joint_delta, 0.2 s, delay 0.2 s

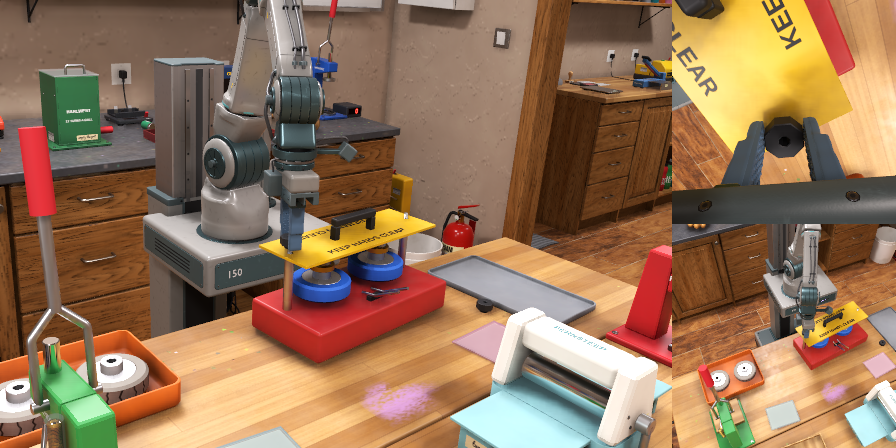R joints -9 11 -32 115 7 55 -99, 449 -137 188, 1 0 -100, 95 -30 1, 31. Torso joints 542. Base. Camera 1319 -788 599, -72 61 -33, 63 77 7

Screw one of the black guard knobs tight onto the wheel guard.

R494503493504503495555469 B500500500
